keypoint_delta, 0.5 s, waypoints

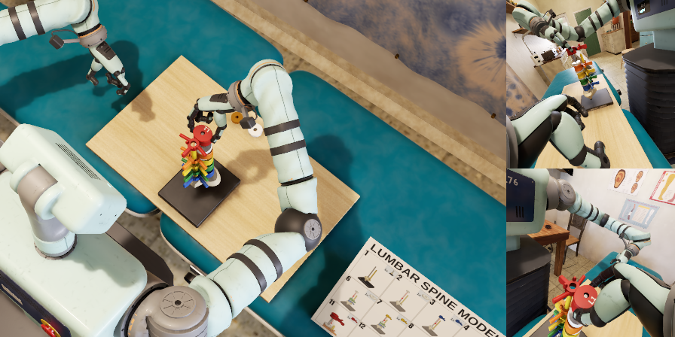R -45 1322 627, -22 89 -41, -89 -1 45, 23, tips 13 15 104, 13 63 105, 5 38 53. L -271 1424 780, -17 90 -39, -91 1 42, 30, tips 13 -10 91, 13 -69 91, 5 -36 63. Camera 2339, 4 92 38, 100 -4 0

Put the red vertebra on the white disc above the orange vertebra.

R500520500486500507513501493t501511498i501488498m500500500 L500500500496500502504500498t500500500i500500500m500500500
